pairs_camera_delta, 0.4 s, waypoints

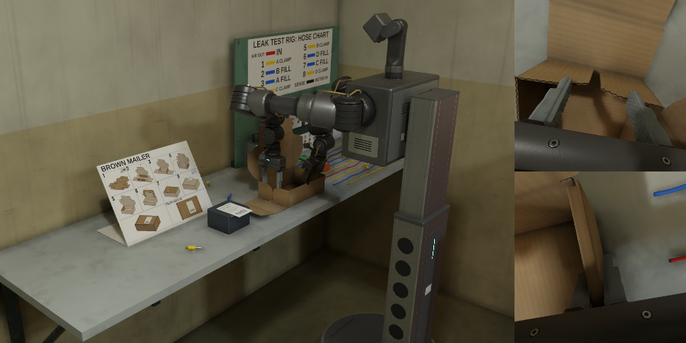R 220 39 2502, -31 76 57, 67 -25 70, 9. L 60 47 2303, 0 94 34, -74 -23 63, 65. Base. Camera 1721, 1 -94 -34

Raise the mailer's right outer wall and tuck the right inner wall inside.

R: position x=-2 y=+2 z=+2 grip=-9 | L: position x=-2 y=+1 z=+3 rotation rx=+0.1 ry=-0.1 rz=+0.1 grip=+1 | base forward=+0 left=+0 turn_left=+0.0
